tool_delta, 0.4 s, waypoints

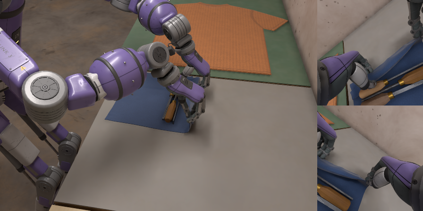R 96 619 738, 3 100 -1, 98 -3 -18, 0, tips 14 43 124, 22 52 126, 6 53 125, -12 47 122. L 119 650 912, -19 98 3, -97 -19 17, 27, tips 15 -23 124, 21 -65 126, 4 -65 125, -13 -64 122. Base. Camera 1508, 0 62 78, 100 -1 0

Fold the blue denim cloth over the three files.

R500500500t506535480i497478489m499488493r500500500 L499506502500500500485t500494500i500510500m500508500r500510500
